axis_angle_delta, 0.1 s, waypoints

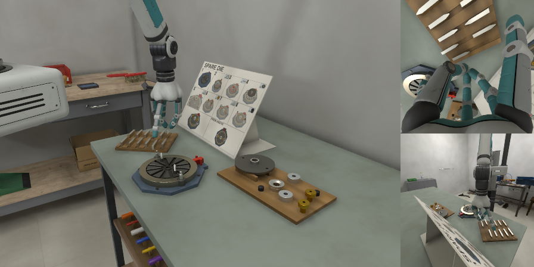R 624 78 84, 0 0 -100, 55 -84 0, 5, tips 0 -10 146, 98 -32 141, 6 8 147, -6 8 146, -97 -32 141. Base. Camera -108 -552 433, 76 53 -37, 56 -83 -3

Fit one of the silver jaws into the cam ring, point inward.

position: -8.4 -5.8 -0.2; rotation: -0.02 0.02 1.00 13.6; gripper: 0.0; thumb: 0.0 1.2 -0.8; index: -0.8 0.3 0.4; middle: -0.7 -1.0 -0.7; ring: 0.7 -0.9 -0.7; little: 0.5 0.2 0.3
base: 0.0 0.0 0.0
